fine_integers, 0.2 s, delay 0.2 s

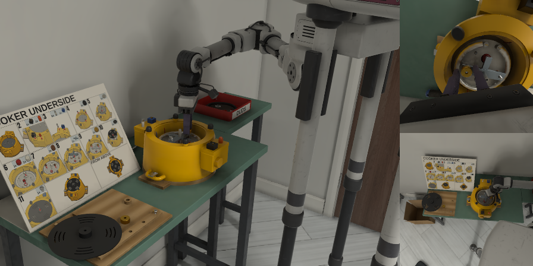R 533 207 886, 0 0 -100, -66 75 0, 31. Base. Camera -462 1044 1447, 68 -61 -41, -65 -76 4
53328,20715,88615,11080,-29368,-12,3116,0,0,0

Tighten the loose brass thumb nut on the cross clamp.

53313,20774,88602,18614,-25275,-7,16,-5,-14,-1
